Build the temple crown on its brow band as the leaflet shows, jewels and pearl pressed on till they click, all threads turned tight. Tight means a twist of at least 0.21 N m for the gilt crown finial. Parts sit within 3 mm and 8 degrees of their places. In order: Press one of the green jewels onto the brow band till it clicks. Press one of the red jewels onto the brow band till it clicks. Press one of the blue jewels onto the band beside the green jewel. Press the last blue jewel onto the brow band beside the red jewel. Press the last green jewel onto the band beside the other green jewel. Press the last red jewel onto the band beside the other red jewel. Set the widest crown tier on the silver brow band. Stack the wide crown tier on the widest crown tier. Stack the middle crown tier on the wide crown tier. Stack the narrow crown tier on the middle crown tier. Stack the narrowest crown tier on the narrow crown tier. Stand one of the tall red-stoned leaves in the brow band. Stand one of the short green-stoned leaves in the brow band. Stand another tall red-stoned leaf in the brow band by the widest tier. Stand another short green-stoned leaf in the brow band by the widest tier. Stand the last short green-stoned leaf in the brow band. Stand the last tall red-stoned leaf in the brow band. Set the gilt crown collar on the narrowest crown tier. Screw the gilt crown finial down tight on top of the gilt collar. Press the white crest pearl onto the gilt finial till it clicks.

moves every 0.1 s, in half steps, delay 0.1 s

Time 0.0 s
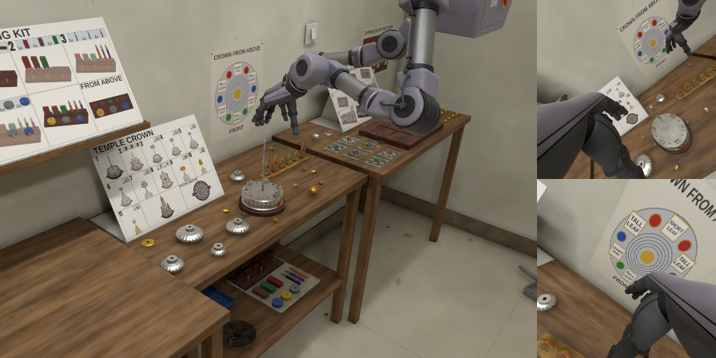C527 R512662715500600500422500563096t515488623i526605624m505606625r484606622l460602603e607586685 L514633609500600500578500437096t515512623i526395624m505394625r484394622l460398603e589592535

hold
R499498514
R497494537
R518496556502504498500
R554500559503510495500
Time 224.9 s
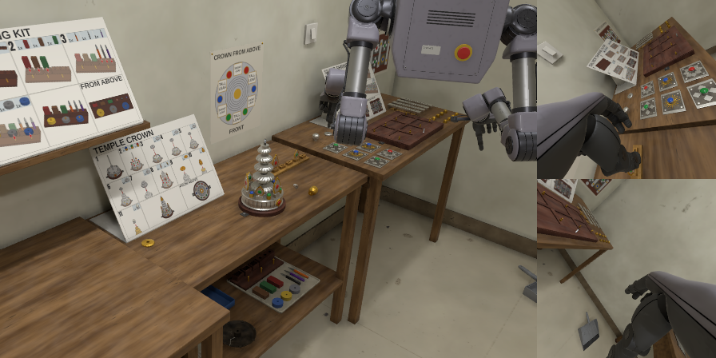C527 R710671699539592507543475587096t515488623i526605624m505606625r484606622l460602603e691632592 L567668716491599505483504402040t515481624i523425625m505426625r489460566l473462559e567634611

hold
hold
hold
hold
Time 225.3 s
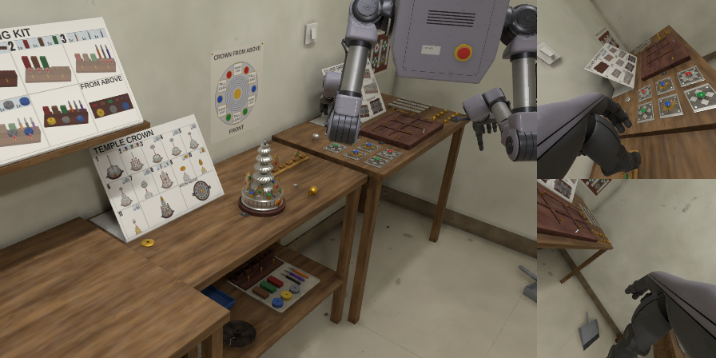C527 R710671699539592507543475587096t515488623i526605624m505606625r484606622l460602603e691632592 L567669717494600506481505402040t515481624i523425625m505426625r489460566l473462559e562633610

hold
L502500501
hold
hold
hold
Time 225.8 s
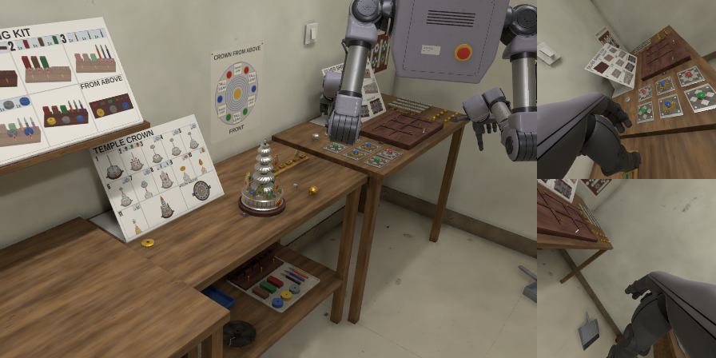C527 R710671699539592507543475587096t515488623i526605624m505606625r484606622l460602603e691632592 L568669717495600506481505402040t515481624i523425625m505426625r489460566l473462559e562633610

hold
R503500503503500499500
R509498510506502496500
R520494520511504493500
R528490534521504491500
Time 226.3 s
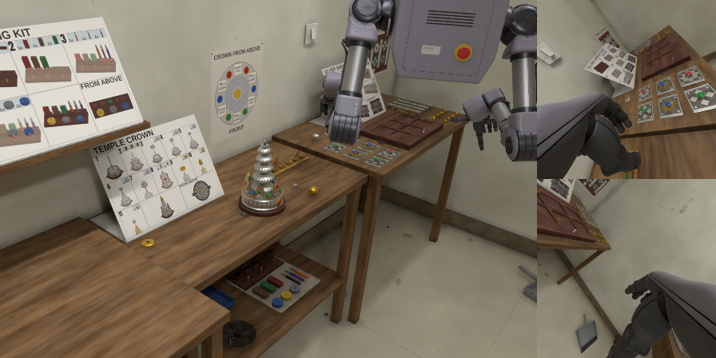C527 R711671701541591509543472586096t515488623i526605624m505606625r484606622l460602603e691633592 L568669717495600506481505402040t515481624i523425625m505426625r489460566l473462559e562633610

R539484544526504486500
R542480552532502482500
R543472563539498481500
R540468570542492479500
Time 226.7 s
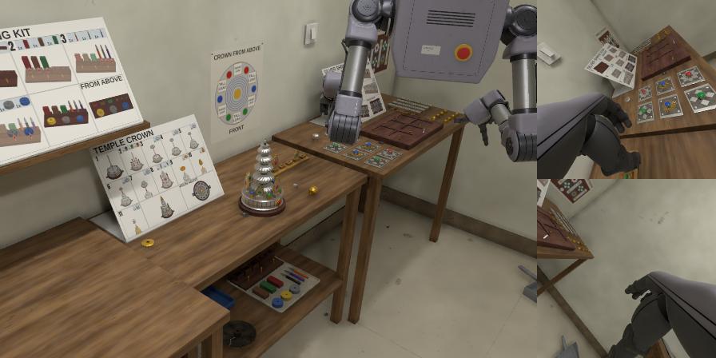C527 R719667711550583526541451577096t515488623i526605624m505606625r484606622l460602603e693634596 L568669717495600506481505402040t515481624i523425625m505426625r489460566l473462559e562633610

R536464575544486478500
R528460579544478478500
R516462583542470479500
R503470582535462481500
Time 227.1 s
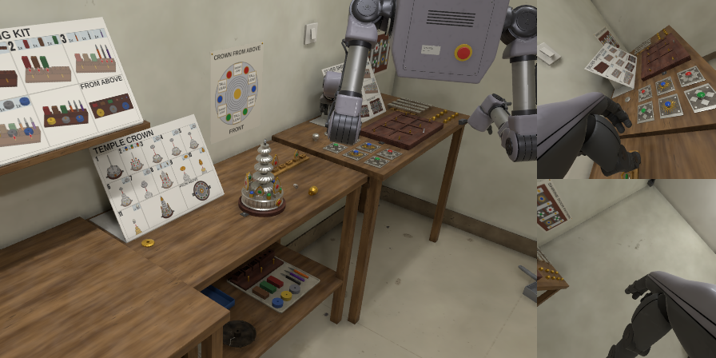C527 R726658728556562555523424561096t515488623i526605624m505606625r484606622l460602603e696637603 L568669717495600506481505402040t515481624i523425625m505426625r489460566l473462559e562633610

R489482581526452482500
R481500574514446486500
R477520566500444489500
R478542558484446492500e523508551
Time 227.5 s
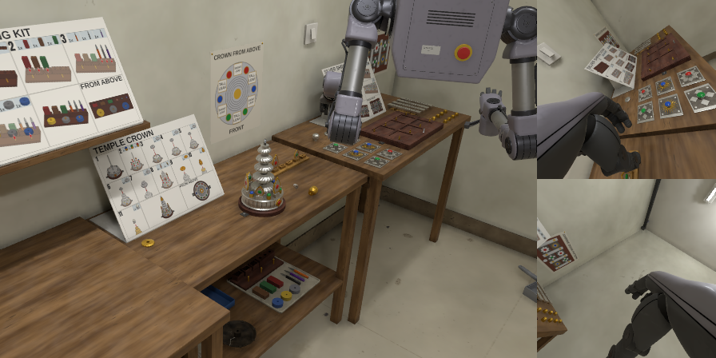C527 R723656746538546580494415552096t515488623i526605624m505606625r484606622l460602603e701640612 L568669717494600506481505402040t515481624i523425625m505426625r489460566l473462559e562633610

R485562546470450495500
R500580530456460497500
R520590514447472499500
R538594501438484500500
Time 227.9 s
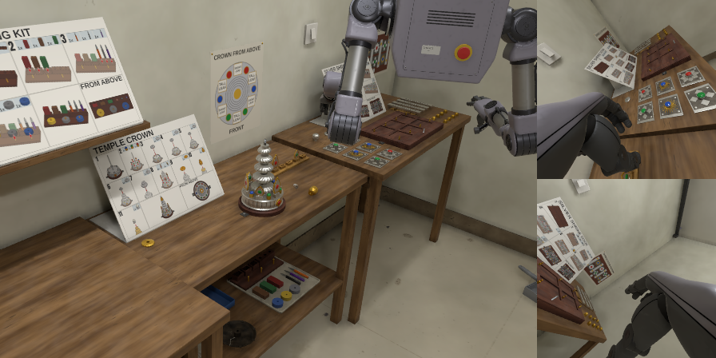C527 R721670754513565575472430565096t515488623i526605624m505606625r484606622l460602603e706641623 L568669717495600506481505402040t515481624i523425625m505426625r489460566l473462559e562633610

R556588487434498499500
R569580475432510498500
R582570464433522496500
R590552459439532492500
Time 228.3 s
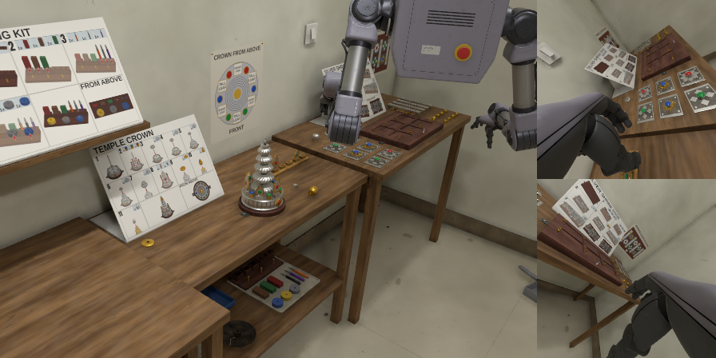C527 R733690749512592537472468590096t515488623i526606624m505606625r484606622l460602603e711640633 L568669717495600506481505402040t515481624i523425625m505426625r489460566l473462559e562633610

R590536455446538490500
R583520456456538488500
R580510457463540486500
R570500462469538486500
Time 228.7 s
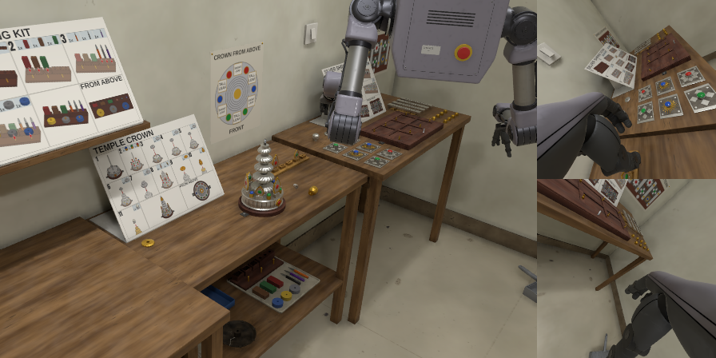C527 R752697738523597497497504600096t515488623i526606624m505606625r484606622l460602603e714639641 L568669717495600506481505402040t515481624i523425625m505426625r489460566l473462559e562633610

R558496466473534486500
R544492474481526489500
R531494480486520491500
R519494488492512493500 L500500500
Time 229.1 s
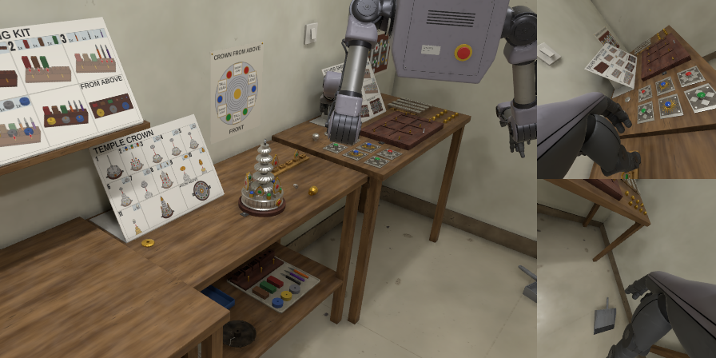C527 R764696730527593474521521596096t515488623i526606624m505606625r484606622l460602603e716638645 L568669717495600506481505402040t515481624i523425625m505426625r489460566l473462559e562633610

R506498496
hold
R498500499500500500500
hold
Rt500501500i500499500m500499500r500499500
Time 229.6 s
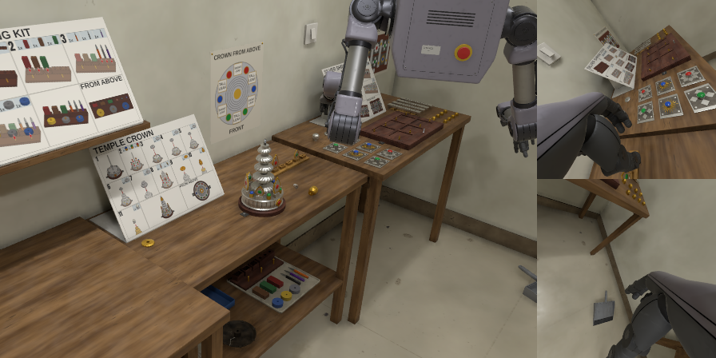C527 R766695729529591471525522594096t515488623i526606624m505606625r484606622l460602603e716637646 L568669717495600506481505402040t515481624i523425625m505426625r489460566l473462559e562633610

R501488492t500504501i500496501m500496500r500496500l501497502
R504472482t500507501i499493501m500492500r501493500l501495503
R512464457t500509501i499491501m500490500r501490500l502492504
R516466434t500510500i499490500m500489500r501490500l502492504
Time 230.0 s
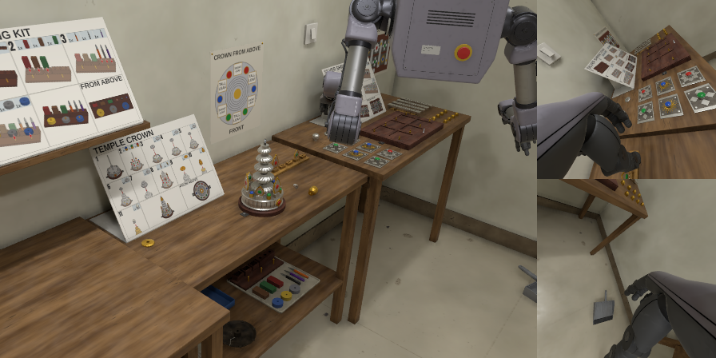C527 R766692727529591471525522594092t515493624i525600626m505601625r484601622l461598605e718637644 L568669717495600506481505402040t515481624i523425625m505426625r489460566l473462559e562633610

R521474410t500511500i499490500m500489500r501489500l502491503
R523480398500502500500t500511500i499490500m500489500r501489500l502491502
R523484393497506497500t500511500i499490500m500489500r501489500l502491501
R523490393495512490500t500511500i499489500m500489500r501489500l502491500
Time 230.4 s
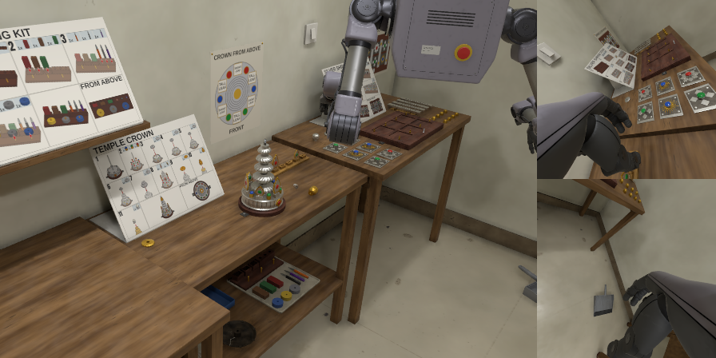C527 R771686708529591471526522594065t515507624i524587626m505587625r486587622l464586609e729631624 L568669717495600506481505402040t515481624i523425625m505426625r489460566l473462559e562633610

R524494391494518483500t500511500i499489500m500489500r501489500l502491500
R523496393491524478500t500510500i499489500m500489500r501489500l502490500
R524496391491528473500t500510500i499489500m500489500r501489500l502490500
R522498391489528472500t500509500m500489500r501489500l502490500
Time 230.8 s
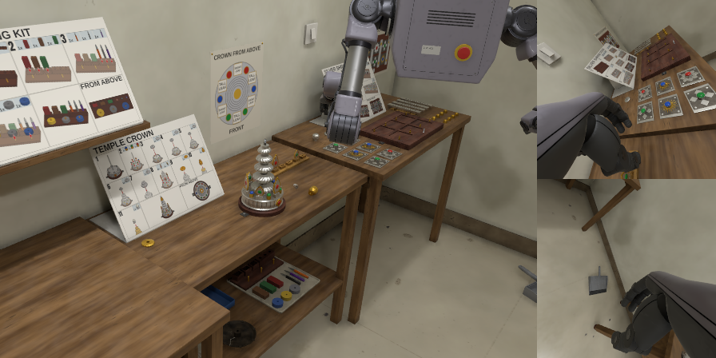C527 R776684685536585462542521588039t515519624i523573626m505573625r487573622l466574609e737620605 L568669717495600506481505402040t515481624i523425625m505426625r489460566l473462559e562633610

R522498389489528472500t500510500i499494500m500495500r500495500l501495500
R524498389489528472500t500503500i500495500m500496500r500496500l501495500
R527498388489528472500t500504500m500498500
R526498386489528472500t500503499i500496499m500497499
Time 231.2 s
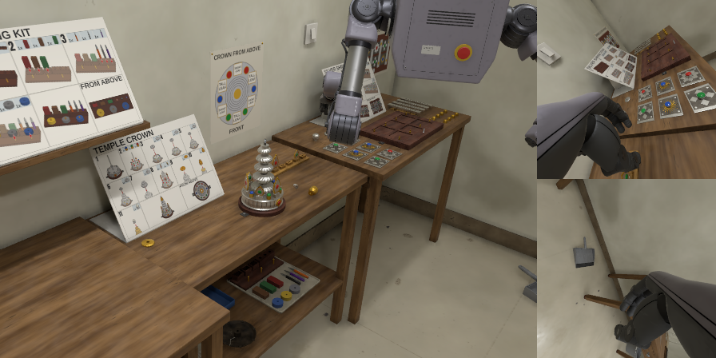C527 R781683661543574448563516576022t515528624i522565626m505565625r488565622l468566609e737613593 L568669717495600506481505402040t515481624i523425625m505426625r489460566l473462559e562633610

R526498386490528471500t500499500i500499500m500499500
R526498386490530471500t500501500i500501500
R526500384488532470500i500501500
R528500386488530470500
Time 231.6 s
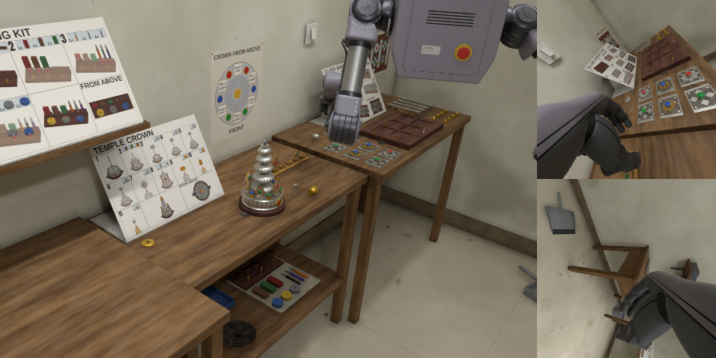C527 R786682636544560434580506559019t515529624i522563626m505563625r488564622l468564609e736607586 L568669717495600506481505402040t515481624i523425625m505426625r489460566l473462559e562633610

R526502384490526475500
R528502380494518483500
R527506382495510490500
R526512386
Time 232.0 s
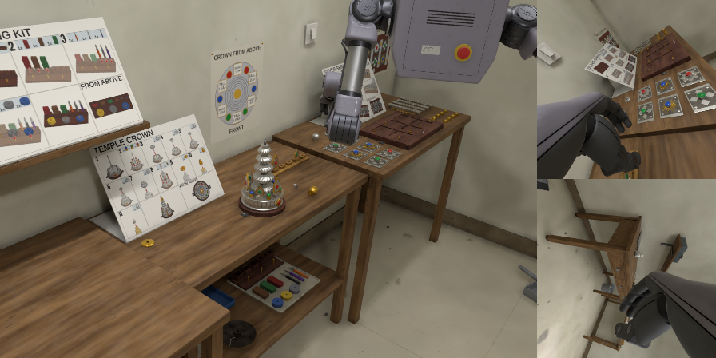C527 R792682611542549424589495546018t515530624i522563625m505563625r488564622l468564609e734603580 L568669717495600506481505402040t515481624i523425625m505426625r489460566l473462559e562633610

R519526409
R515540437
R505536470
hold
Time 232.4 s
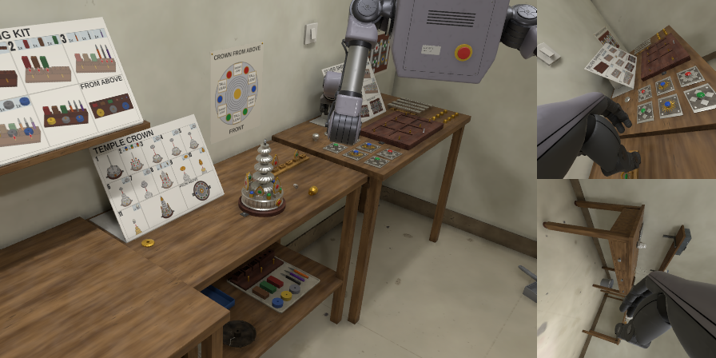C527 R796689593541548423589495544018t515530624i522563625m505563625r488564622l468564609e733599576 L568669717495600506481505402040t515481624i523425625m505426625r489460566l473462559e562633610

hold
hold
hold
Rt500498501i500504501m500501500
Rt499487502i501515503m500509502r501493496l500498499
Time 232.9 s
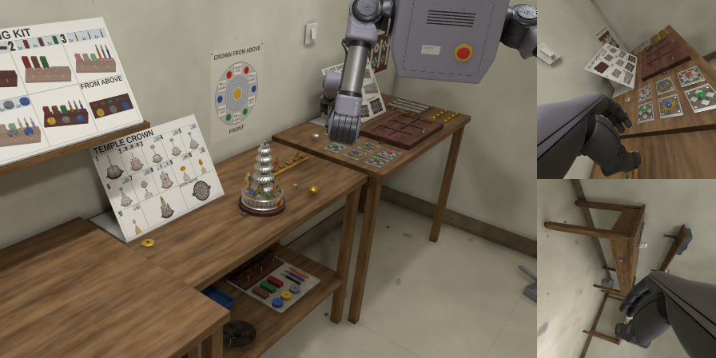C527 R796689593541548423589495545018t515530624i522563625m505563625r488564622l468564609e731601576 L568669717495600506481505402040t515481624i523425625m505426625r489460566l473462559e562633610

Rt499472502i503528502m500524503r502478480l503484492
Rt500464499i503531500m500531502r501475461l505475476
Rt501470496i503527496m500533497r500485457l504476459
Rr499499468l502489461
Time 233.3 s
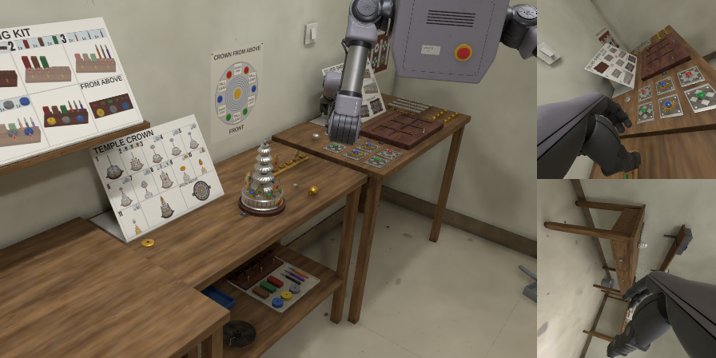C527 R796689593541548423589495545078t515500626i525595627m505590628r489539592l473543593e731601576 L568669717495600506481505402040t515481624i523425625m505426625r489460566l473462559e562633610

Rm500511498r500501485l500500478
Rr500499494l500500492
Rm500501500r500499496l500501497
Rt500508502i499494501m500497500
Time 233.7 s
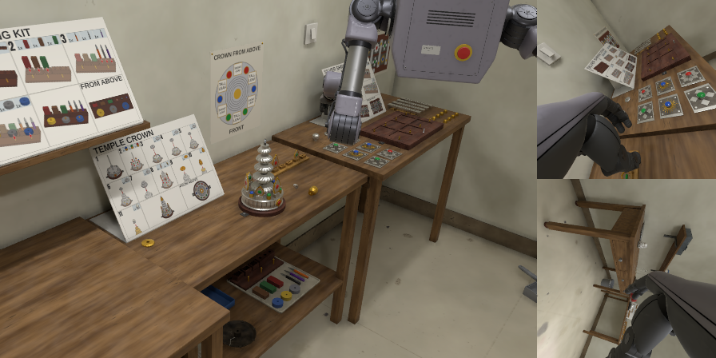C527 R796689593541548423589495545096t515488623i526605624m505606626r489539569l473537562e731601576 L568669717495600506481505402040t515481624i523425625m505426625r489460566l473462559e562633610

R500498500t500512502i499490501m500494500r500501498
R500496500t499514501i499488501m500491500
Rt500513500i499489500m500489500
Rt500511500i499490500m500489500
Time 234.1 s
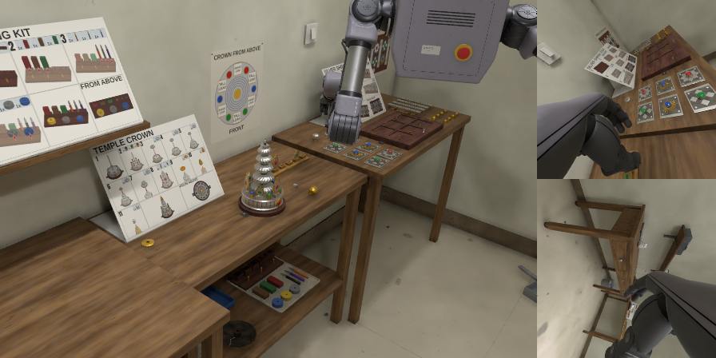C527 R796689593541548423589495545080t515501625i525594625m505599625r489540566l473538560e731600576 L568669717495600506481505402040t515481624i523425625m505426625r489460566l473462559e562633610

Rt500510500i499490500m500489500
Rt500510500i499490500m500489500
Rt500511500i499489500m500489500
Rt500511500i499489500m500489500 B500501501
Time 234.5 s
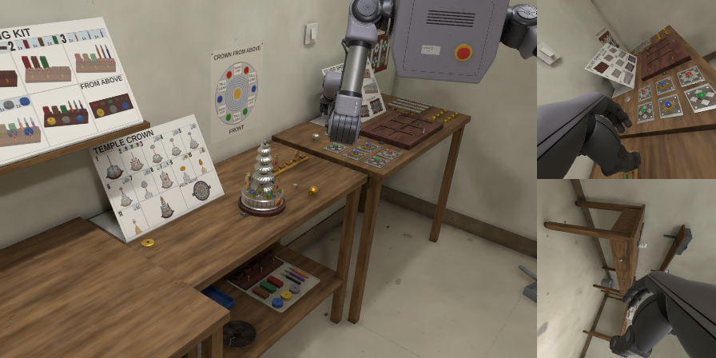C527 R796689593541548423589495545054t515514624i524581625m505585625r489540566l473538560e732600576 L568669717495600506481505402040t515481624i523425625m505426625r489460566l473462559e562633610

Rt500509500i499489500m500489500 B500502505
Rt500509500i499489500m500489500 B500504511
Rt500508500i499495500m500489500 B500507517
Rt500503500i499495500m500495500 B500509522
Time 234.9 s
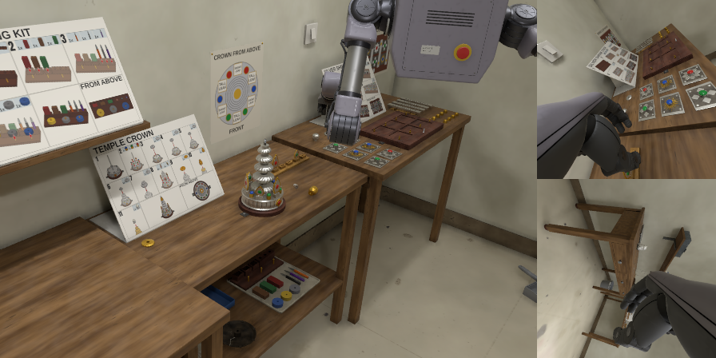C527 R796689597543548424588495547029t515525625i522567626m505571626r489540566l473538560e732600578 L565669716494600506483505402040t515481624i523425625m505426625r489460566l473462559e562633609

Rt500504500m500494500 B500511528
Rt500504499i500496499m500498499r500500499l500500499 B500513533
Rt501514496i499492498m500493497r500500497l500500497 B499515538
Rt500501500i500499500m500499500r500501500l500499500 B499517542
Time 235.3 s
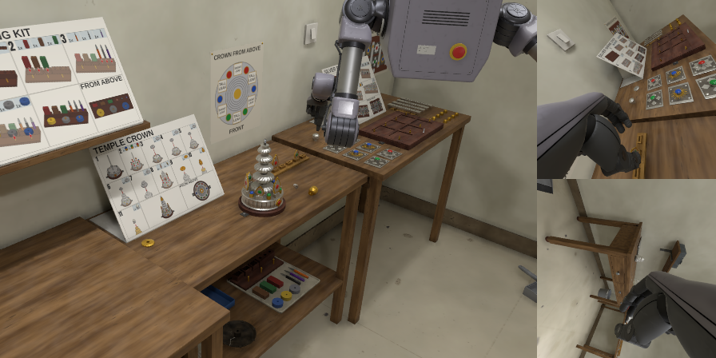C527 R793689612549548428584495554018t515531624i522563625m505564625r489540566l473538559e731600587 L553669710494600506492505400040t515481624i523425625m505426625r489460566l473462559e559633605

Rt500505498i500497499m500496499r500500499l500500499 B499520548
Rt499493502i500504501m500502502r500500502l500500501 B500521552
Rm500501501l500500501 B499523557
B499525562
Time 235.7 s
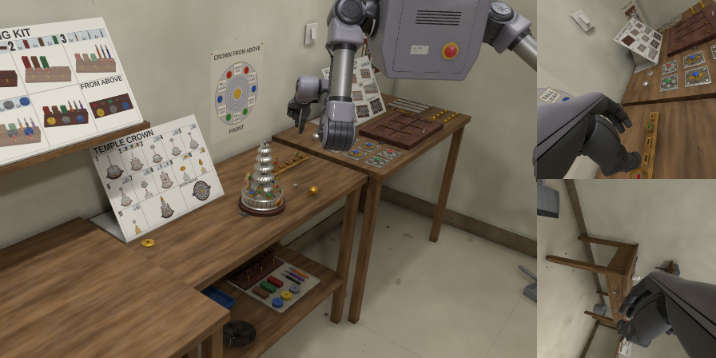C527 R786689636559548435576495565013t515534623i522561625m505562625r489540565l473538559e729600601 L534669700493600505506505400040t515481624i523425625m505426625r489460566l473462559e556633596

B498527566
B498527568
B498529573
L500500500 B499530577
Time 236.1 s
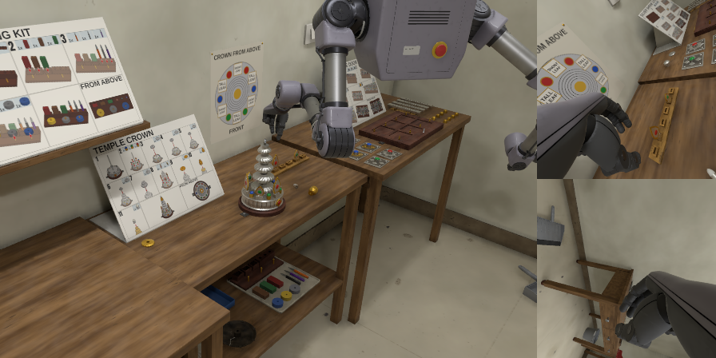C527 R772689667571548448561495579018t515530624i522563625m505563625r489540566l473537560e722600621 L512669680493600504525505403040t515481624i523425625m505426625r489460566l473462559e553633584

B498531577
B498532580
B498533583
B498534585
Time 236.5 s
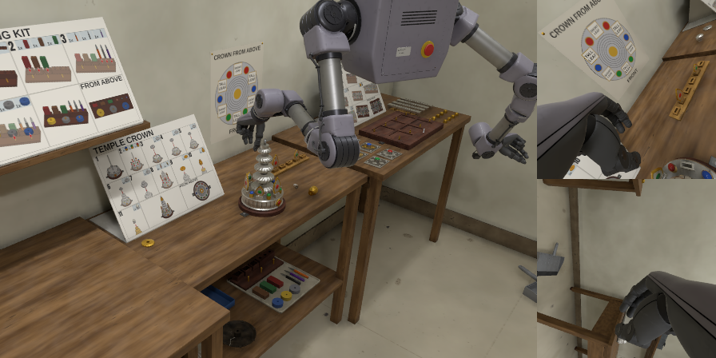C527 R746689700581548466541495591018t515530624i522563625m505563625r489540566l473537560e709600644 L491669653492600502547505412040t515481624i523425625m505426625r489460566l473462559e553633568

B497535586
R502500499 B497536589
B497535587
B498535589
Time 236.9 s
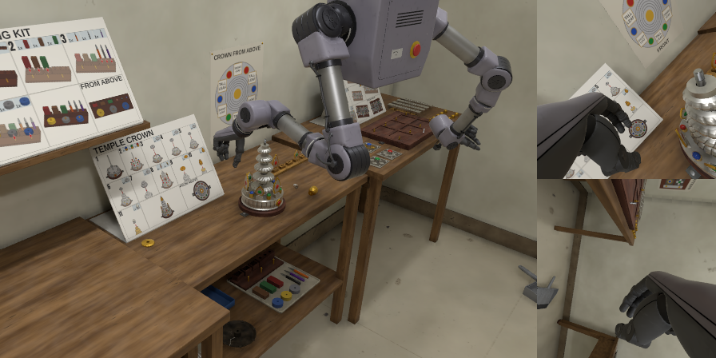C527 R716689725586548484520495598018t515530624i522563625m505563625r489540566l473537560e689600664 L477669622492600500565505424040t515481624i523425625m505426625r489460566l473462559e557633552

B498535588
B497536590
B497535588
B497535587
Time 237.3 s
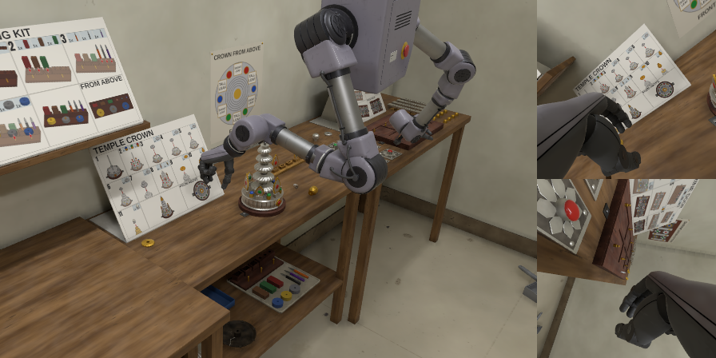C527 R668689747587548510491495599018t515530624i522563625m505563625r489540566l473537560e664600679 L470669578492600498585505447040t515481624i523425625m505426625r489460566l473462559e566633536

B498534585
B498534585
B498532581
B498531579
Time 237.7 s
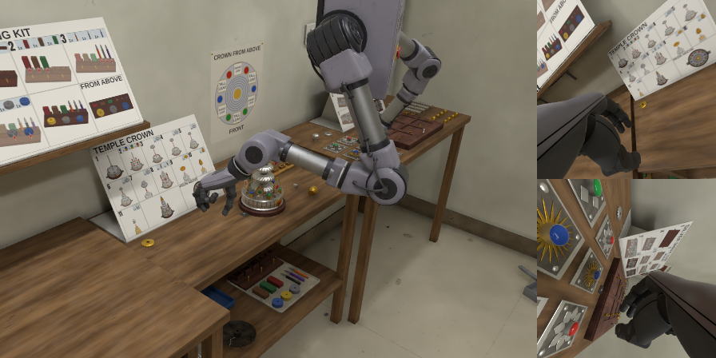C527 R623689753582548532466495594018t515530624i522563625m505563625r489540566l473537560e636600687 L474669541493600496595506470040t515481624i523425625m505426625r489460566l473462559e577633524

B498531577
B498530573
B498529572
B499527568
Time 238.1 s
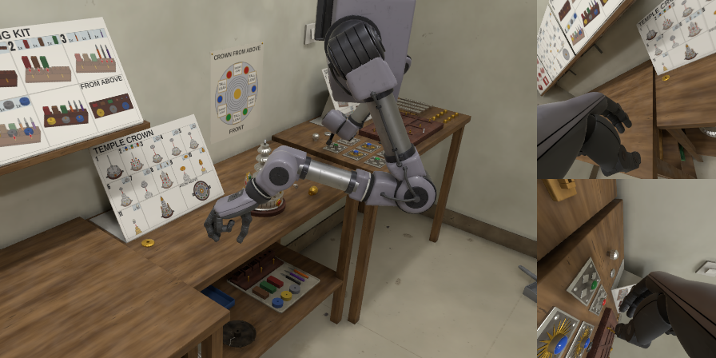C527 R584689750572548549446495584018t515530624i522563625m505563625r489540566l473537560e611600688 L486669509494600494600505492040t515481624i523425625m505426625r489460566l473462559e590633516

B499525563
B499524560
B499522555
B499520550
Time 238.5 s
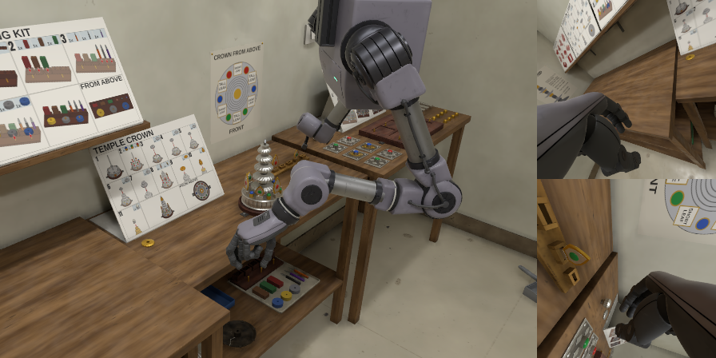C527 R553689740562548562431495573018t515530624i522563625m505563625r489540566l473537560e590600684 L500669485495600493599505510040t515481624i523425625m505426625r489460566l473462559e603633511

B499518545
B500517541
B500515536
B500513532
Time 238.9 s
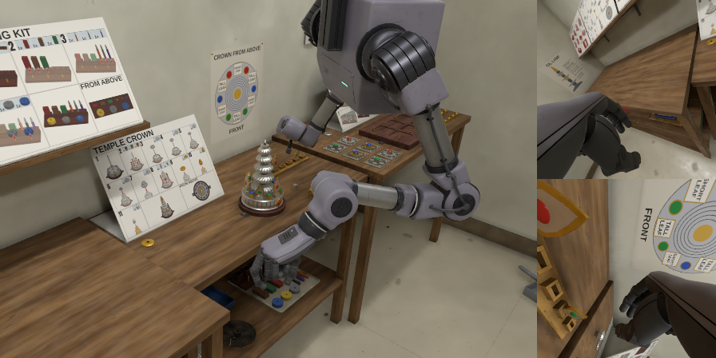C527 R532689730554548569423495563018t515530624i522563625m505563625r489540566l473537560e575600679 L513669471496600493597505523040t515481624i523425625m505426625r489460566l473462559e612633509

B500510526
B500508521
B500506515
B500504509
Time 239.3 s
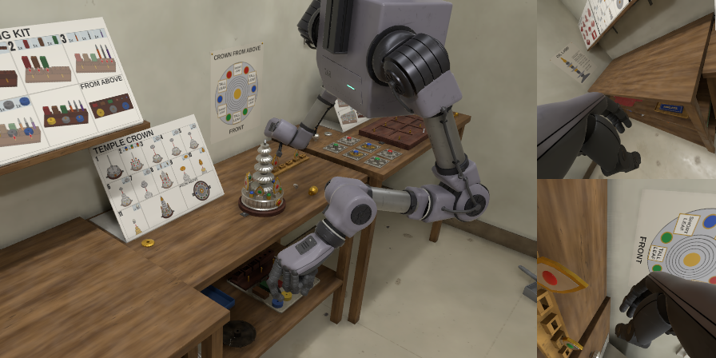C527 R521689723548548573418495557018t515530624i522563625m505563625r489540566l473537560e567600675 L521669463497600492595505530040t515481624i523425625m505426625r489460566l473462559e617633509

hold
hold
hold
E495500
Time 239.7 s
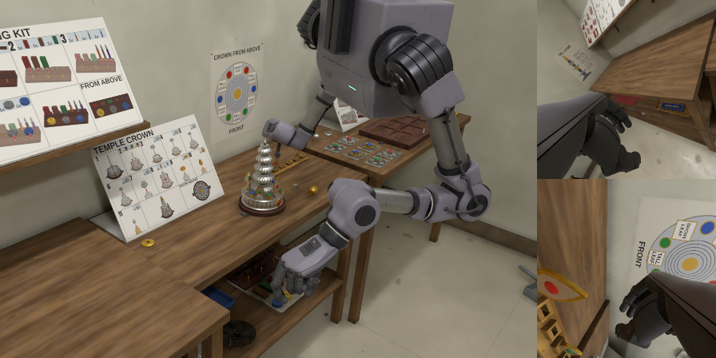C527 R520689722547548574418495556018t515530624i522563625m505563625r489540566l473537560e566600674 L522669462497600492595505531040t515481624i523425625m505426625r489460566l473462559e618633509

E479500
E454500
E426499
E398499
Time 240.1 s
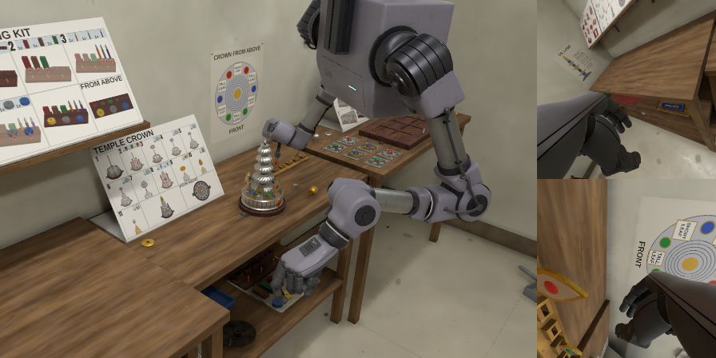C527 R520689722547548574418495556018t515530624i522563625m505563625r489540566l473537560e566600674 L522669462497600492595505531040t515481624i523425625m505426625r489460566l473462559e618633509

E373498
E351498
E335498
E326499
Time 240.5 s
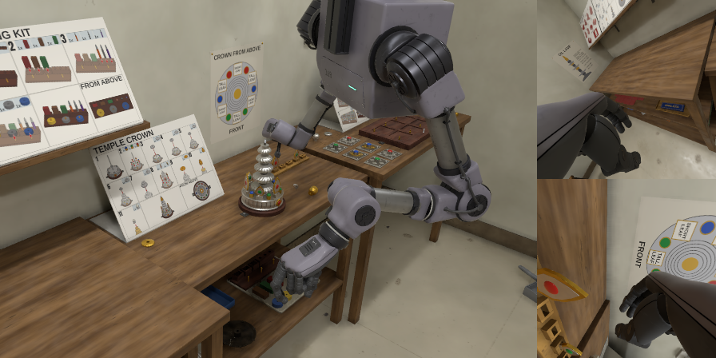C527 R520689722547548574418495556018t515530624i522563625m505563625r489540566l473537560e566600674 L522669462497600492595505531040t515481624i523425625m505426625r489460566l473462559e618633509

E324499
E327498
E338498
E355498
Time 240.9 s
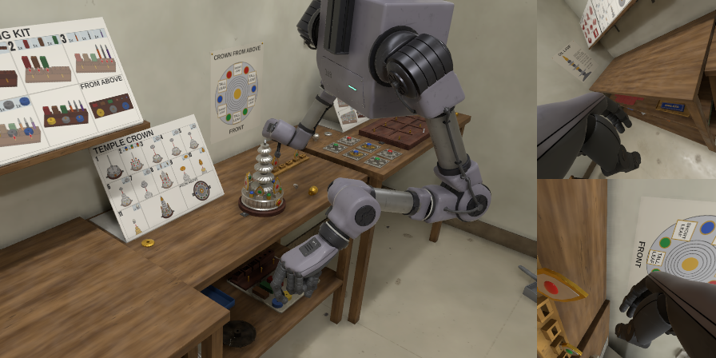C527 R520689722547548574418495556018t515530624i522563625m505563625r489540566l473537560e566600674 L522669462497600492595505531040t515481624i523425625m505426625r489460566l473462559e618633509

E377499
E403499
E433500
E462500
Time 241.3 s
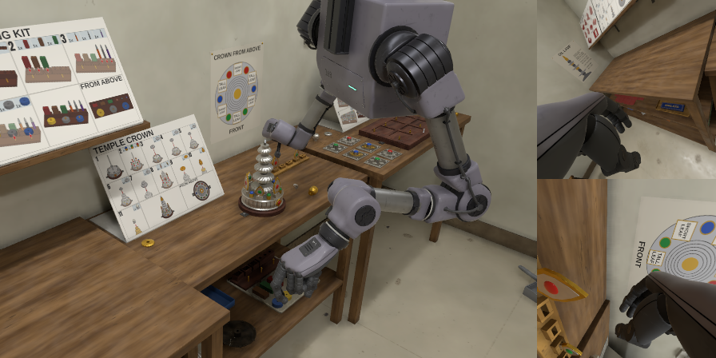C527 R520689722547548574418495556018t515530624i522563625m505563625r489540566l473537560e566600674 L522669462497600492595505531040t515481624i523425625m505426625r489460566l473462559e618633509

hold
hold
hold
hold
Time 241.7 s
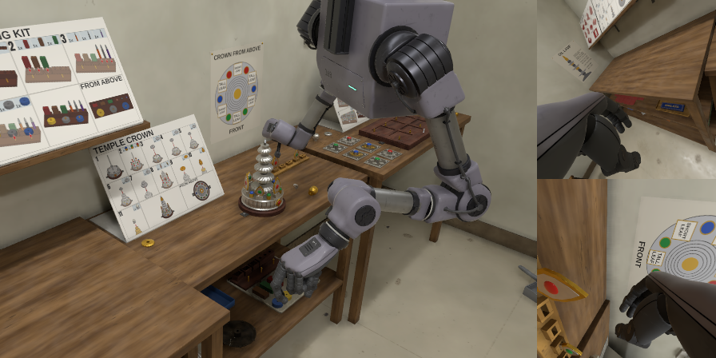C527 R520689722547548574418495556018t515530624i522563625m505563625r489540566l473537560e566600674 L522669462497600492595505531040t515481624i523425625m505426625r489460566l473462559e618633509

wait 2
R516496503497502501500
R534498507496502500500
R556512513496502500500
R568530514495504502500
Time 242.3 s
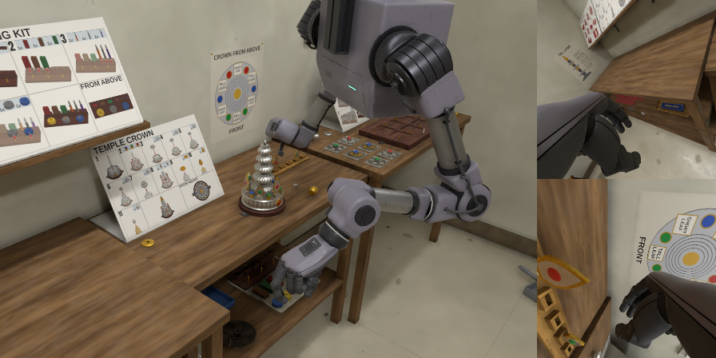C527 R524689723548550572418496557018t515530624i522563625m505563625r489540566l473537560e567598675 L522669462497600492595505531040t515481624i523425625m505426625r489460566l473462559e618633509

R563542512495504502500
R542540509495502502500
R519526502
R506510501
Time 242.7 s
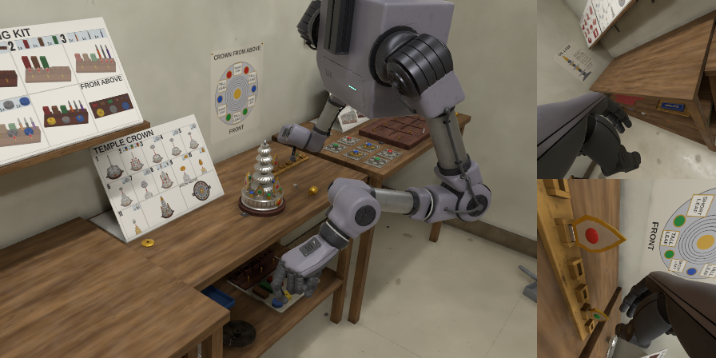C527 R535697725549553569419497559018t515530624i522563625m505563625r489540566l473537560e572600671 L522669462497600492595505531040t515481624i523425625m505426625r489460566l473462559e618633509

hold
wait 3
R499498502
hold
hold
